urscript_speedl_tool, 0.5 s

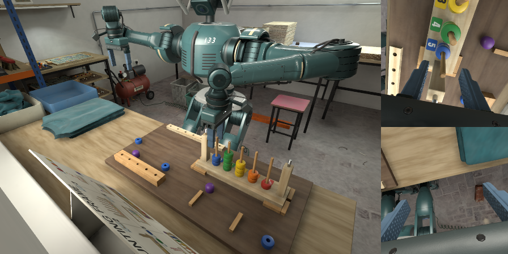R -330 248 968, 0 100 0, -79 0 61, 110. L 71 385 546, -1 100 0, -58 0 -81, 46. Base. Camera 530, -1 52 85, 100 3 0

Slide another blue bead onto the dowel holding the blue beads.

speedl(in_tool([0.000, 0.000, 0.000, 0.00, 0.00, 0.00]), a=5) # right
rq_move(0) # right
speedl(in_tool([-0.106, 0.069, -0.064, -0.01, 0.01, -0.73]), a=5) # left
rq_move(148) # left
set_base([0.000, 0.000, 0.000])
